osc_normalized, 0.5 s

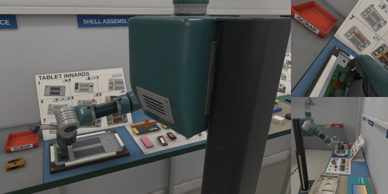R 509 175 9, 3 6 -100, 97 -24 2, 6, tips 18 31 106, 18 60 108, 7 45 64, -10 41 58, -22 41 52. Base. Camera -290 382 530, 74 -57 -35, -61 -79 0

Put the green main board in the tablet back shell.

[0.005, 0.002, 0.016, 0.000, 0.000, 0.000, 0.70, 0.000, -0.029, 0.001, 0.000, 0.020, 0.000, 0.000, 0.000, 0.000, 0.000, 0.000, 0.000, 0.000, 0.000, 0.000, 0.000, 0.000, 0.000]
